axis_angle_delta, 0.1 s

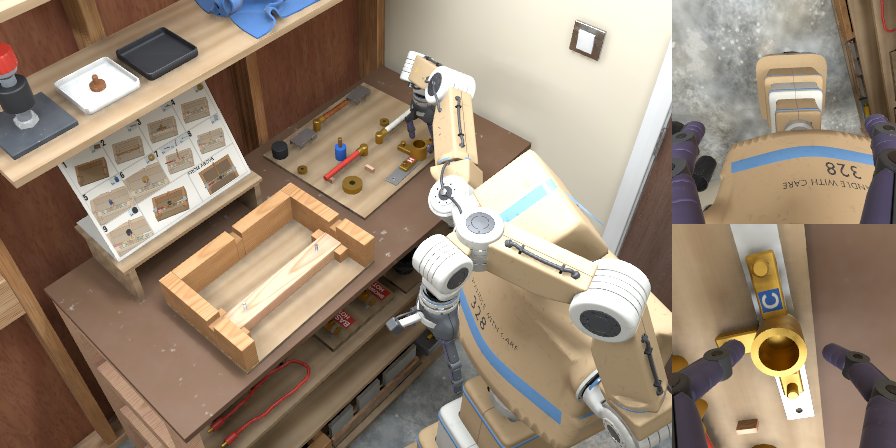R -173 -747 72, 0 0 -100, -18 98 0, 63, tips 0 -40 146, 0 40 147. L 280 44 395, 0 0 -100, 0 -100 0, 126, tips 0 75 146, 0 -74 147. Base. Camera 674 590 1446, -26 -62 -74, -90 43 -4

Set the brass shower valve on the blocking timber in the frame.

right position: 0.0 0.0 -1.2; rotation: -0.48 0.87 -0.10 0.2; gripper: 6.4; thumb: 0.0 0.0 0.0; index: 0.0 0.0 0.0
left position: 0.0 0.0 0.0
base: 0.0 0.0 0.0
